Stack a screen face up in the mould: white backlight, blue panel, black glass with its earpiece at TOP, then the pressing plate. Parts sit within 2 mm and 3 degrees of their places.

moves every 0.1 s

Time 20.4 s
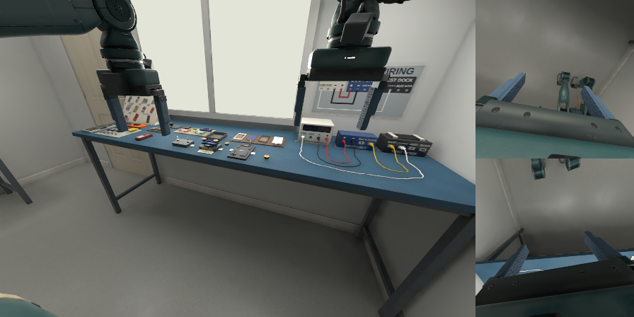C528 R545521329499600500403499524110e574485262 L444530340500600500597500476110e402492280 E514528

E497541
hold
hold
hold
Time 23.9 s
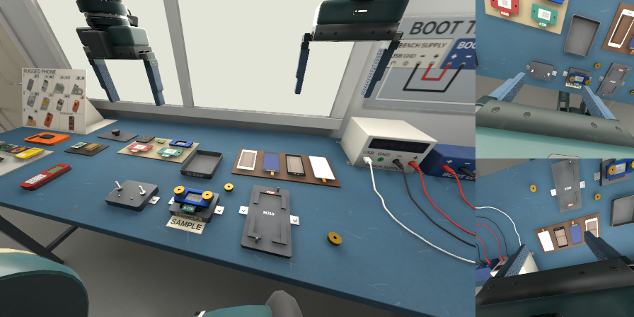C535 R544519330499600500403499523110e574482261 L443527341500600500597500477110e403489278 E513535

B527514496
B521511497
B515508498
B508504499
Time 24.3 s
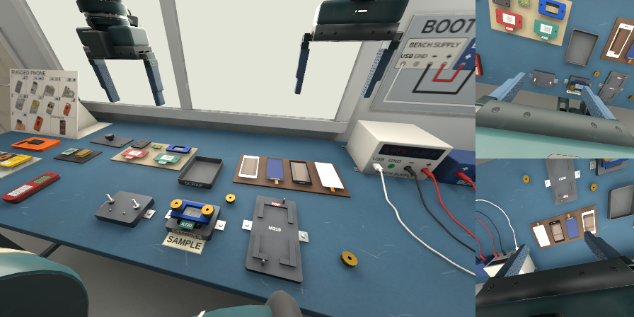C535 R544519330499600500403499523110e574482263 L443527341500600499597500477110e402489280 E513535

hold
hold
hold
hold
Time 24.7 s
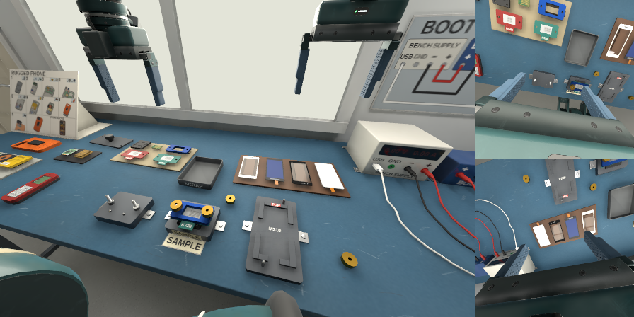C535 R544519330499600500403499523110e574482263 L443527341500600500597500477110e402489280 E513535

R503505502500500500460
R507511503
R513520507e515509506
R518529511500499500500e520514509
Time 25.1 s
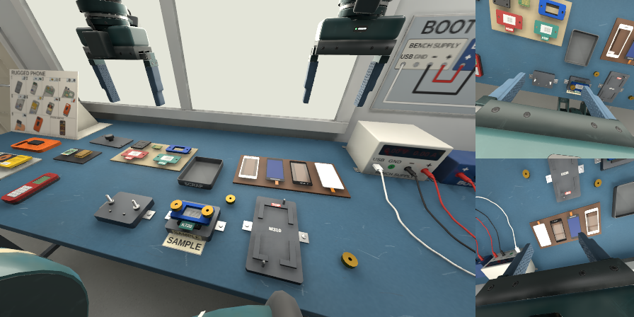C535 R548525332499600500403499523084e577484264 L443527341500600500597500477110e402489280 E513535

R523538513e522516509
R525543514500499500500e525521511
R526545515e524524512
R526546515500499500500e524528513
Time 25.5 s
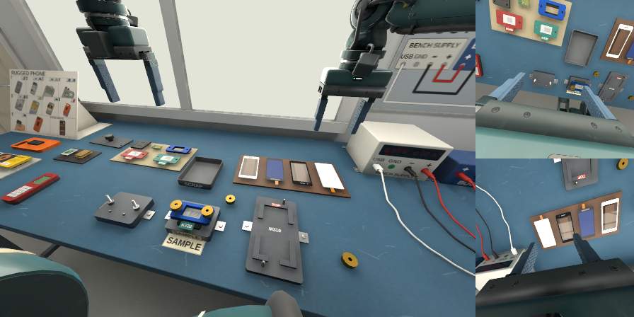C535 R557541338499600500402499522070e587493269 L443527341500600500597500477110e402489280 E513535

R525547514500499499500
R523547513500499499500
R520545511500499500500e514525509
R516541509500499500500e514526508
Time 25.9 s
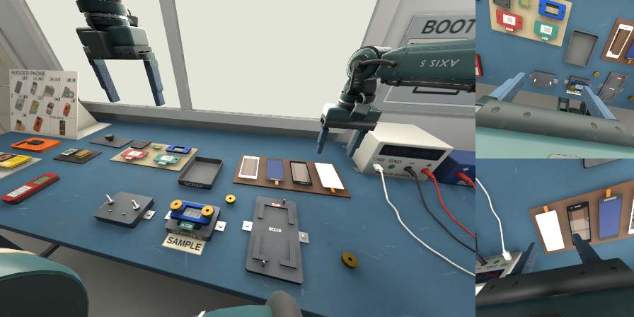C535 R567561344500600500402500521070e595504274 L443527341500600500597500477110e402489280 E513535

R511533506
R506524503
R503515501
R501510501
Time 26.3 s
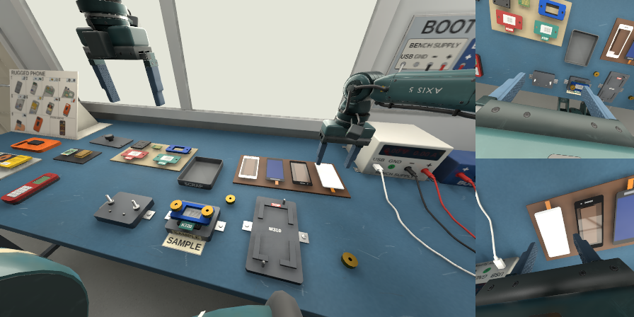C535 R571573345500600500402500520070e598511276 L443527341500600500597500477110e402489280 E513535

R500505500
hold
hold
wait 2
R500503501
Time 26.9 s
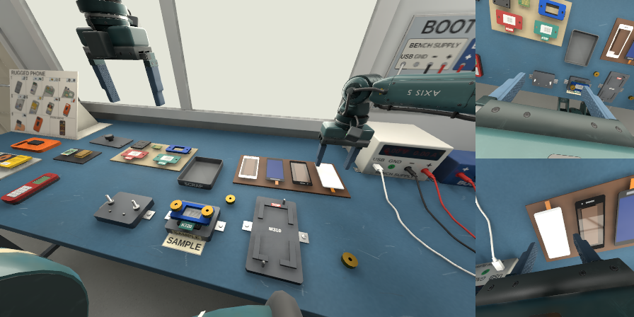C535 R571574345500600500402500520070e598511276 L443527341500600500597500477110e402489280 E513535

R501507501500499500500
R501512501
R502516501501498500500
R501517501
